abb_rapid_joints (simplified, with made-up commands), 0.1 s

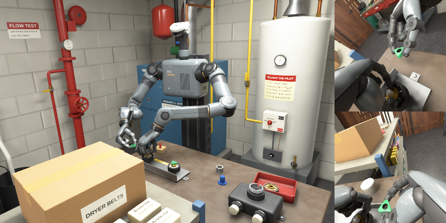R joints 26 28 -40 99 26 -46 89, 634 8 934, 9 80 -60, 95 -24 -18, 11, tips 17 26 123, 25 62 125, 6 45 63, -14 43 56. L joints 41 44 -50 98 47 -58 21, 627 104 901, -3 2 -100, -84 54 4, 10, tips 17 -27 108, 25 -63 109, 6 -44 66, -13 -43 58. Torso joints 697. Camera 1458 803 1443, -79 -54 -28, -55 83 -5
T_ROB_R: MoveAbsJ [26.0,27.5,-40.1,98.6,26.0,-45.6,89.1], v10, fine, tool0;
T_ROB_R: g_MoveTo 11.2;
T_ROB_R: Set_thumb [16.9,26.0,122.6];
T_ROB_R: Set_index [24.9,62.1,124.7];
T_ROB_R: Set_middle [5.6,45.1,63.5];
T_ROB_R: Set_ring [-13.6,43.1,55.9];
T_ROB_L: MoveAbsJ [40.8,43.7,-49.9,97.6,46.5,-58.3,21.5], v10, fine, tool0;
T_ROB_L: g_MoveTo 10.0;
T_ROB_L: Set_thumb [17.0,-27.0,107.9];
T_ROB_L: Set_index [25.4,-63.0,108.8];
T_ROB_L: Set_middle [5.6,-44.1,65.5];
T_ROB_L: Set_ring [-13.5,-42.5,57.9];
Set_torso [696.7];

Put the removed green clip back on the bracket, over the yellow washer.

T_ROB_R: MoveAbsJ [26.0,27.5,-40.1,98.6,26.1,-45.6,89.1], v10, fine, tool0;
T_ROB_R: g_MoveTo 0.0;
T_ROB_R: Set_thumb [18.5,33.0,121.0];
T_ROB_R: Set_index [23.8,55.6,122.6];
T_ROB_R: Set_middle [5.6,45.1,63.6];
T_ROB_R: Set_ring [-13.5,43.1,55.9];
T_ROB_L: MoveAbsJ [40.8,43.7,-49.9,97.5,46.6,-58.3,21.5], v10, fine, tool0;
T_ROB_L: g_MoveTo 6.1;
T_ROB_L: Set_thumb [18.0,-29.0,107.9];
T_ROB_L: Set_index [25.4,-60.0,107.8];
T_ROB_L: Set_middle [5.6,-44.2,65.4];
T_ROB_L: Set_ring [-13.4,-42.6,57.8];
